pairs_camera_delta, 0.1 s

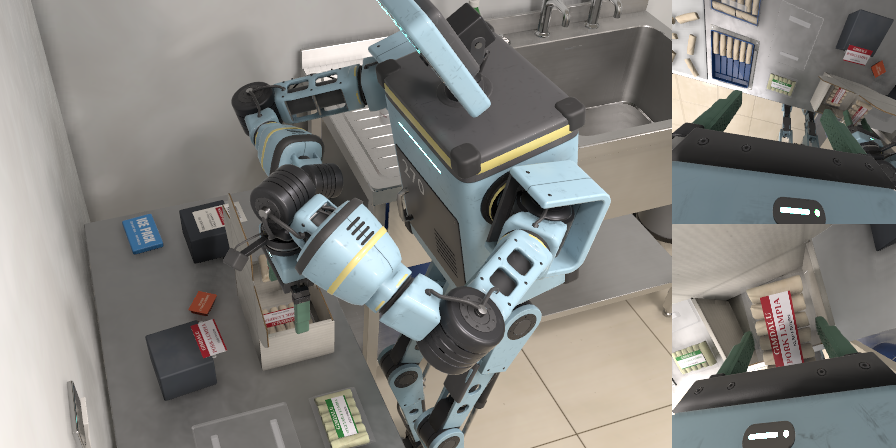R -94 77 1680, -30 77 57, -18 -63 76, 83. L -75 117 1259, 0 75 67, -39 -62 69, 110. Base. Camera 1329, 0 -75 -67

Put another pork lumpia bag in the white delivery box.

R: position x=+2 y=+22 z=-18 rotation rx=+0.1 ry=-9.2 rz=-0.4 grip=-4 | L: position x=+0 y=+0 z=+0 | base forward=+0 left=+0 turn_left=+0.0
